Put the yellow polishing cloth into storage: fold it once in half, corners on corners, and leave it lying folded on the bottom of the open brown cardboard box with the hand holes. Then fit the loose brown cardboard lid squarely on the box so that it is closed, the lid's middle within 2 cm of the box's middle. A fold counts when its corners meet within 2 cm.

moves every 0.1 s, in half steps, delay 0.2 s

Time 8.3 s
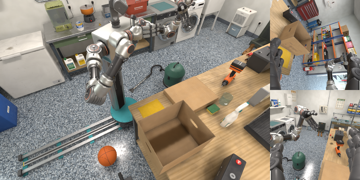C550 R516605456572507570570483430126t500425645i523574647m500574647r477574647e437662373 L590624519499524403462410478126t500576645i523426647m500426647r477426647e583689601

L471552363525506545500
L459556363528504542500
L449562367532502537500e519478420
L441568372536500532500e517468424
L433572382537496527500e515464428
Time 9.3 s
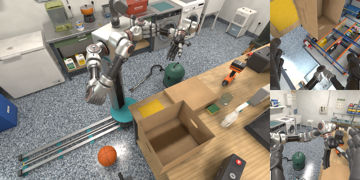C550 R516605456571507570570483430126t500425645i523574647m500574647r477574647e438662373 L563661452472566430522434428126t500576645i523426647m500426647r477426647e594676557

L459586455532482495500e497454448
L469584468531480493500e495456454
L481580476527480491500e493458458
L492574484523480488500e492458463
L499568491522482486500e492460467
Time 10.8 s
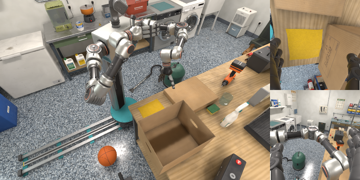C550 R516605456572507570570483430126t500425645i523574647m500574647r477574647e437662373 L556709438512595471548469418126t500576645i523426647m500426647r477426647e588648528

hold
hold
R500510496503502505500t500504500i500496500m500496500r500496500 Lt500499500i500501500m500501500r500501500
R501520490508506514500t500507502i500496501m500496501r500496501 Lt500493503i500504502m500504502r500504502
R502534480513508525500t500501500i500499500m500499500r500499500 Lt500498500i500502500m500502500r500502500
R501546474515510533500t500504499i500495499m500495499r500495499 Lt500494500i500507500m500507500r500507500
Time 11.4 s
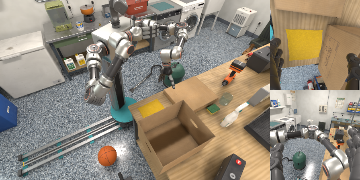C550 R516606455572508569569486429126t500427645i523571647m500571647r477571647e437662373 L557709438512595471548469418126t500575645i523427647m500427647r477427647e588648528

R501554471518514538500t500509499i500490499m500490499r500490499 Lt500491499i500510499m500510499r500510499
R503558470519516540500t500510499i500489499m500489499r500489499 Lt500491499i500510499m500510499r500510499
R503558470520516541500t500509500i500489500m500489500r500489500 Lt500492499i500510499m500510499r500510499
R503560470522516540500t500507499i500488500m500488500r500488500 Lt500493500i500511500m500511500r500511500
R503562470521516539500t500506499i500487500m500487500r500487500 Lt500494500i500512500m500512500r500512500
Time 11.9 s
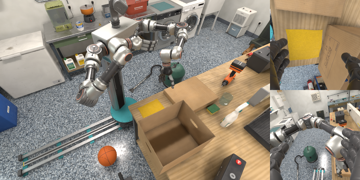C550 R516620447575521562559521422104t500437645i523559646m500559646r477559646e426663371 L557709438512595471548469418106t500563646i523440647m500440647r477440647e588648528

R503562470519518540500t500506499i500488500m500488500r500488500 L500502500t500493499i500512500m500512500r500512500
R503562470518522538500t500507500i500488500m500488500r500488500 L499504498t500492499i500512500m500512500r500512500
R501564471520524537500t500509500i500488500m500488500r500488500e463492501 L499508498t500492499i500512500m500512500r500512500
R501564471520524537500t500510500i500495500m500495500r500495500e466490502 L497514495503500501500t500491500i500511500m500511500r500511500
R501564471518522538500t500511500i500495500m500495500r500495500 L497520490t500490500i500505500m500505500r500505500
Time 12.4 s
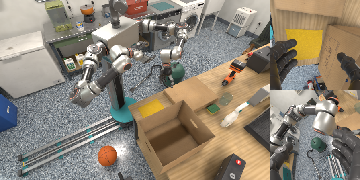C550 R517638439575537555529555422077t500446645i523541647m500541647r477541647e416663372 L556710438512595471548469418079t500554645i523457647m500457647r477457647e588649528

R501566471517524536500t500511500i500496500m500496500r500496500 L495524489503500501500t500489500i500504500m500504500r500504500
R502566473519528535500t500510500 L495528489t500489500
R501566474518528534500t500505500i500497500m500497500r500497500 L495528489503500501500t500496500
R499568475516530535500t500515498i500490499m500490499r500490499 L495526489504500502500t500489499i500507499m500507499r500507499
R499568475516530535500t500504500i500499500m500499500r500499500 L495526489t500498500i500501500m500501500r500501500
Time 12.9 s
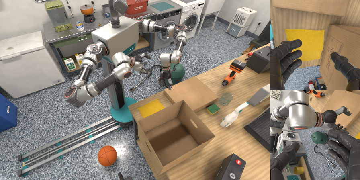C550 R517657431572553546489573433055t500461645i523534647m500534647r477534647e409662372 L555716435512596474549472417057t500540645i523466647m500466647r477466647e587651524

R502568476515530533500t500509499i500497500m500497500r500497500 L494528490501500502500t500497500i500501500m500501500r500501500
R502568476514532531500t500498500i500504500m500504500r500504500 L495528489501500502500t500499500i500498500m500498500r500498500
R502566476514534531500 L497526488503500501500
R500566477514536531500i500503500m500503500r500503500 L495528489504502502500
R498566478513536529500 L495528489
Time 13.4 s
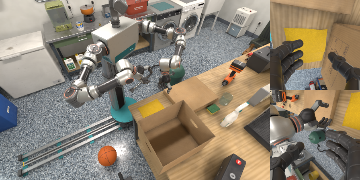C550 R517677424565568535448573455045t500468644i523531646m500531646r477531646e407663372 L554724432510597476549474417050t500536645i523468646m500468646r477468646e585656520

R497568480512536528500 L495528489501500502500
R499568479511538526500e511500498 L494528490503500501500
R499566479509540527500 L495528489503500501500
R499564479509540527500 L495526489503500501500
R499564479508540525500 L495526489501500502500
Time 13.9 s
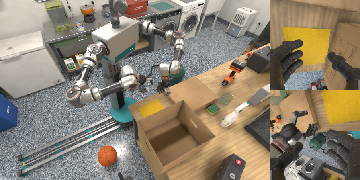C550 R517696417555580523420559488049t500466644i523533646m500532646r477532646e409664372 L552732429508597479549478416050t500535645i523467646m500467646r477467646e582661516

R499564482506540522500 L495528489501500502500
R500562484504542521500 L495528489503500501500
R500562484504544521500 L495526489503500501500
R500562484504544521500 L495526489503500501500
R501562486504544521500 L497524490501500502500
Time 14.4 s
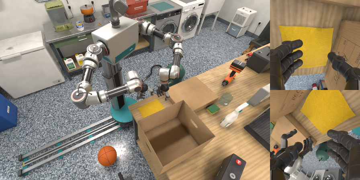C550 R516714412542590510412539526049t500466644i523533646m500532646r477532646e415668372 L551739426507598482549481415050t500535645i523467646m500467646r477467646e579666512

R503560486501544518500 L498518492501500502500
R504558488498544515500 L498512497
R505554492495546515500e545514505
R506554491495546515500
R508552493497544514500 L500500500
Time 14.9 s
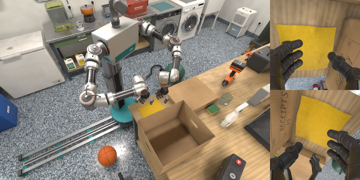C550 R517731408528596496426524562049t500466644i523533646m500532646r477533646e425673373 L550744424506598483549483415050t500535645i523467646m500467646r477467646e576669509

R508548493496540512500
R505536492496530509500
R502522496499518505500
R500510500498508501500
R497502499498504501500
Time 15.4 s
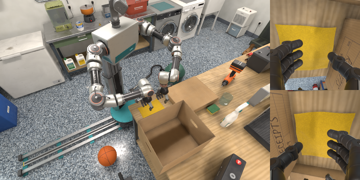C550 R518744405513598486450519584049t500466644i523533646m500533646r477533646e436679375 L550744424506598483549483415050t500535645i523467646m500467646r477467646e576669509

hold
hold
R502514499503498501500 L502512499504500502500
R502528499505498501500 L501528497507500503500
R501544497508498505500 L500544496508500505500
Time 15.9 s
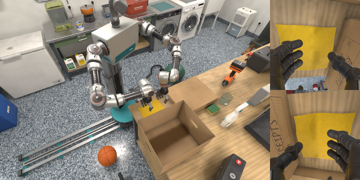C550 R518745405512598485452519586049t500466644i523533646m500533646r477533646e437679376 L550745424506598483549483415050t500535645i523467646m500467646r477467646e576669509

R501556495511498507500 L500556496510500505500
R501564495511498507500 L501564497511500507500
R501564495510498505500 L501564497511498507500
R501564497510498505500 L500562496511498507500
R501560497510498505500 L501560497510500505500
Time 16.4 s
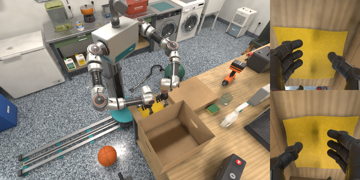C550 R518759405507600495450508586049t500466644i523533646m500533646r477533646e438685378 L550759423500600493550494414050t500535645i523467646m500467646r477467646e571678505

R501550497509498504500 L501550497508500505500
R501538497507500503500 L501540497504500502500
R502528499 L500528500
R500520500 L501520502500500500500
R498512501 L500514500
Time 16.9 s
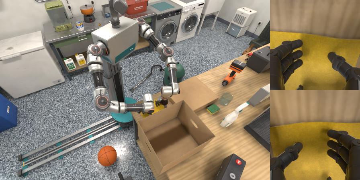C550 R518773404502600503449498586049t500466644i523533646m500533646r477533646e440692381 L550773423495600501550504414050t500535645i523467646m500467646r477467646e561687500

R498508501 L499510498
R500506500
hold
Rt500499501i500501501
hold
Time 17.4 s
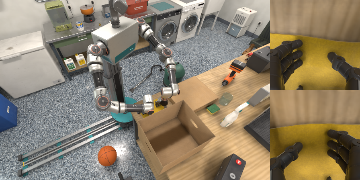C550 R518776404502600503449499586049t500466644i523532646m500532646r477532646e440694382 L550776423495600501551503414050t500535645i523467646m500467646r477467646e559689500

Rt500501501i500499501m500499501r500499501 Lt500498500i500501500m500501500r500501500
Rt500505500i500498500m500497500r500497500 L500504500t500494499i500503500m500503500r500503500
R500508500t500512497i500494499m500494499r500493499 Lt500486497i500507499m500507499r500507499
Rt500522494i500488498m500488498r500488498 L500504500t500476493i500513498m500513498r500513498
Rt500524492i500486497m500487497r500487497 Lt500472490i500516496m500516496r500516496
Rt500522492i500485497m500486497r500487497 Lt500477491i500515496m500515496r500515496
Rt500511497i500490499m500491499 Lt500489497i500510498m500510498r500509498
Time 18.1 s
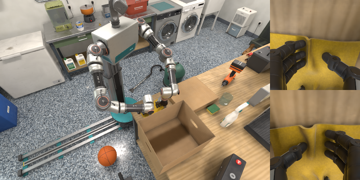C550 R518776404502600503449499586026t500480642i523525645m500524645r477524645e440694382 L550776423495600501551503414024t500518641i523476645m500477645r477477645e559689500

Rt500501502i500496501m500496501r500496501 Lt500520509i500493504m500493504r500492504
R499502498t500495505 L500500500t500527511i500489505m500490504
Rt500494504i500501502m500500501r500500502 Lt500526508i500489504m500490503
Rt500494503m500500501r500501501 Lt500512503i500491503m500493502
Rt500495503i500501502r500501501 Lt500507501
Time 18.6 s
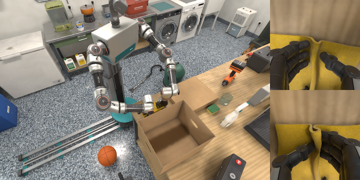C550 R518776404502600503449499586006t500490640i523514644m500515644r477514645e440694382 L550776423495600501551504414026t500522644i523480646m500478646r477479646e559689500

R502502499m500501501 L502502499t500504501
Lt500503501
Rt500499501m500500501 Lt500502501i500498500m500500499
Lt500501500m500502499
Rr500499500 Lt500500501m500502499
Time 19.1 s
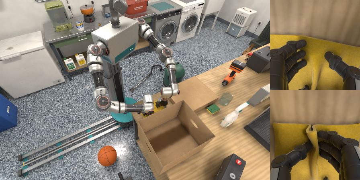C550 R518776404502600503449499586011t500486643i523514645m500514646r477515646e440694382 L550775423495600501550503414037t500529646i523474647m500475647r477477647e559689500

Lt500499500i500499500m500502500
Ri500501501 Lm500501500r500499500
Rt500499501r500500501 L500506500502500499500
R501506497t500498501i500502501m500501501r500502501 L500508500t500498499i500501499m500501500r500501500
Rt500497501r500501501 L500508500502500499500t500493498i500504499m500503499r500504499
Rt500496502i500503502m500501501 L500508500502500499500t500488496i500507498m500506498r500506498
Rm500502501r500501501 Lt500484495i500509498m500508498r500508498
Rt500496502
